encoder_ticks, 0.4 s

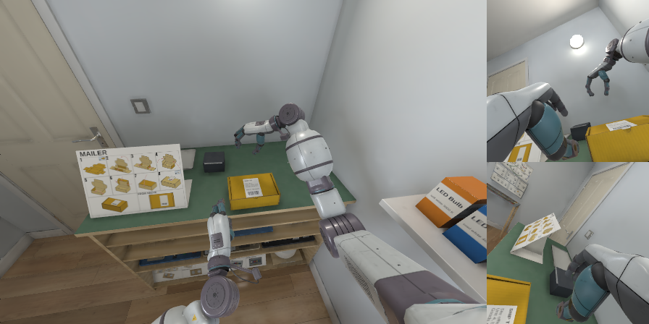R joints 54 20 -9 92 65 -86 -40, 784 -147 1102, 20 24 -95, 42 86 30, 60, tips 21 17 153, 30 98 154, 6 98 154. L joints 14 26 -54 129 -72 -60 90, 519 -13 1001, 86 -17 -48, -50 -21 -84, 38, tips 21 -18 153, 21 -98 155, 9 -54 93. Torso joints 540. Base. Camera 151 -15 1530, 77 -14 -62, -18 -98 0
2661,2275,1941,3092,2783,1071,1589,60,21,17,153,30,98,154,6,98,154,2205,2343,1438,3511,1224,1368,3076,38,21,-18,153,21,-98,155,9,-54,93,540,0,0,2048

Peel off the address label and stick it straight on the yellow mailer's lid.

2657,2275,1940,3097,2780,1075,1586,60,22,17,153,30,98,154,6,98,154,2202,2351,1443,3521,1230,1369,3074,38,21,-18,153,22,-98,154,9,-54,93,540,0,0,2048
